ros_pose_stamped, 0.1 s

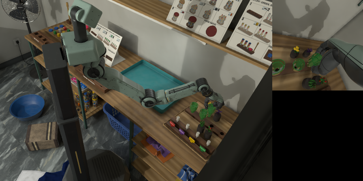R 820 -203 199, 1 0 -100, 97 -24 1, 51, tips 20 21 148, 31 91 150, 8 91 150, -13 52 67. Base. Camera -116 -1086 1400, 28 68 -68, 93 -36 3
pose: {position: {x: 0.8201, y: -0.2033, z: 0.1986}, orientation: {x: 0.789, y: 0.615, z: 0.004, w: 0.003}}
gripper: {position: 0.0508}
thumb: {thumb_x: 0.0198, thumb_y: 0.0212, thumb_z: 0.1484}
index: {index_x: 0.0306, index_y: 0.0908, index_z: 0.1499}
middle: {middle_x: 0.0085, middle_y: 0.0915, middle_z: 0.1497}
ring: {ring_x: -0.0133, ring_y: 0.0522, ring_z: 0.0673}
base: {forward: 0.0000, left: 0.0000, turn_left: 0.000}

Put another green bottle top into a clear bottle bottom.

pose: {position: {x: 0.7945, y: -0.1635, z: 0.2175}, orientation: {x: 0.778, y: 0.628, z: 0.001, w: -0.002}}
gripper: {position: 0.0362}
thumb: {thumb_x: 0.0205, thumb_y: 0.0339, thumb_z: 0.1467}
index: {index_x: 0.0305, index_y: 0.0853, index_z: 0.1496}
middle: {middle_x: 0.0083, middle_y: 0.0847, middle_z: 0.1483}
ring: {ring_x: -0.0133, ring_y: 0.0523, ring_z: 0.0674}
